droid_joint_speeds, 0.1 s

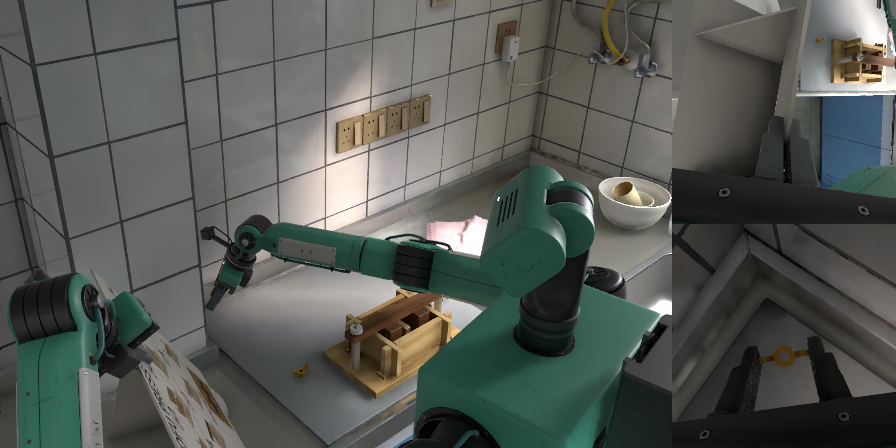R joints 73 12 -62 39 -112 63 -14, 887 -126 55, 40 29 -87, 58 -82 0, 40. L joints 109 82 -69 112 -51 91 28, 441 366 430, 24 -57 -78, -31 -81 50, 3. Torso joints 585. Base. Camera -224 778 1048, 56 -67 -49, -77 -64 1

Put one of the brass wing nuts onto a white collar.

[-0.12, 0.67, 0.00, 1.19, -0.06, 0.30, 0.56, 0.99, 0.00, 0.00, 0.00, -0.01, 0.00, 0.00, -0.01, 1.00, 0.000, 0.000, 0.000, 0.00]
